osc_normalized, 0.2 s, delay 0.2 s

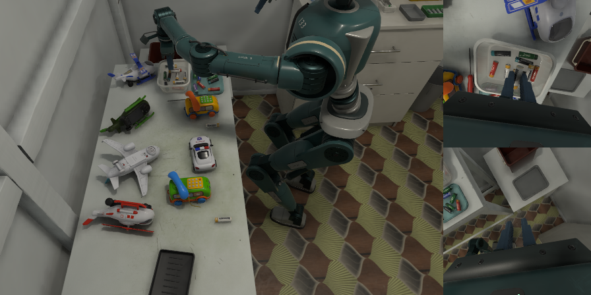R 370 -307 927, 43 8 -90, 17 -99 -1, 18. L 603 87 830, 1 0 -100, 45 -90 1, 13. Base. Camera 7 968 1614, 24 -57 -79, -92 -39 0

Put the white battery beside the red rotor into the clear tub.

[0.000, 0.000, 0.000, 0.000, 0.000, 0.000, 0.66, -0.001, -0.001, -0.098, 0.012, 0.006, 0.000, 0.84, 0.000, 0.000, 0.000]
